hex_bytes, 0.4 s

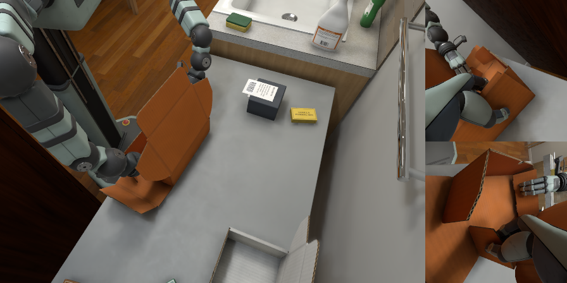R -159 725 338, 35 90 -26, 32 14 94, 0, tips 13 36 104, 18 46 105, 4 45 104, -11 44 102. L -111 732 583, -9 99 -14, 50 16 85, 29, tips 13 -26 103, 17 -68 105, 3 -68 105, -11 -67 102. Base. Camera 773, 0 84 54, 100 0 0

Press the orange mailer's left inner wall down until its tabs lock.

800800800800800800FFF8008008008007EF7F480080080080080080080080080080080080085F7D694388B7FF6B38257FD6E78197FA77D805800800800
